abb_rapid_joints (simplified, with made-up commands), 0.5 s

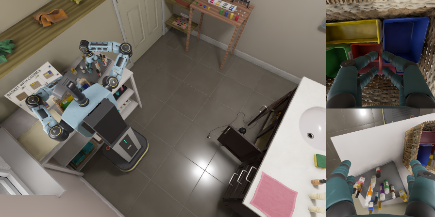R joints 142 78 -126 120 -71 100 142, 371 -327 1032, -6 1 -100, 20 98 0, 112, tips 19 -66 131, 19 66 131, -19 66 131, -19 -66 131. L joints 100 -4 -105 84 -81 80 -17, 402 -88 899, 3 7 -100, -22 -97 -8, 7, tips 19 10 130, 19 -13 131, -19 -12 131, -19 12 130. Torso joints 663. Base. Camera -699 122 2210, 28 -34 -90, -81 -59 -3
T_ROB_R: MoveAbsJ [141.8,77.5,-126.4,119.6,-71.3,99.8,141.6], v10, fine, tool0;
T_ROB_R: g_MoveTo 111.7;
T_ROB_R: Set_thumb [18.6,-65.9,131.1];
T_ROB_R: Set_index [18.6,65.7,131.2];
T_ROB_R: Set_middle [-18.6,65.7,131.2];
T_ROB_R: Set_ring [-18.6,-65.8,131.2];
T_ROB_L: MoveAbsJ [99.6,-3.9,-105.1,83.6,-80.6,79.6,-17.4], v10, fine, tool0;
T_ROB_L: g_MoveTo 7.3;
T_ROB_L: Set_thumb [18.7,10.4,130.4];
T_ROB_L: Set_index [18.6,-13.2,131.1];
T_ROB_L: Set_middle [-18.6,-11.9,130.9];
T_ROB_L: Set_ring [-18.6,11.5,130.4];
Set_torso [663.4];
Set_base [0.0,0.0,0.0];

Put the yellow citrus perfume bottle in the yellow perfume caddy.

T_ROB_R: Set_thumb [18.6,-65.8,131.2];
T_ROB_R: Set_ring [-18.6,-65.7,131.2];
T_ROB_L: MoveAbsJ [101.9,-2.9,-102.9,84.4,-78.7,81.9,-17.6], v40, fine, tool0;
T_ROB_L: g_MoveTo 24.1;
T_ROB_L: Set_thumb [18.7,22.6,131.5];
T_ROB_L: Set_index [18.6,-22.5,131.1];
T_ROB_L: Set_middle [-18.6,-22.5,131.1];
T_ROB_L: Set_ring [-18.6,22.6,131.0];
